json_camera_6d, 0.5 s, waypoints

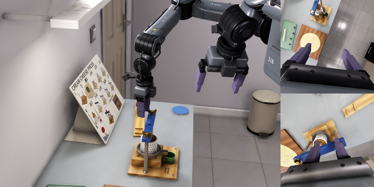R 14 73 1452, -2 89 45, 38 -41 83, 44. L 211 -20 977, -9 69 72, 100 4 8, 94. Base. Camera 907, 3 -90 -44
{"right": {"position": [0.014, 0.073, 1.452], "rotation": [-0.924, -0.187, 0.334, 0.383, -0.407, 0.830], "gripper": 0.044}, "left": {"position": [0.211, -0.020, 0.977], "rotation": [-0.025, -0.724, 0.689, 0.996, 0.041, 0.080], "gripper": 0.094}, "base": [0.000, 0.000, 0.000]}

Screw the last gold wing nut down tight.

{"right": {"position": [0.039, 0.062, 1.475], "rotation": [-0.931, -0.182, 0.315, 0.363, -0.408, 0.838], "gripper": 0.044}, "left": {"position": [0.211, -0.020, 0.977], "rotation": [-0.026, -0.725, 0.688, 0.996, 0.041, 0.080], "gripper": 0.094}, "base": [0.000, 0.000, 0.000]}
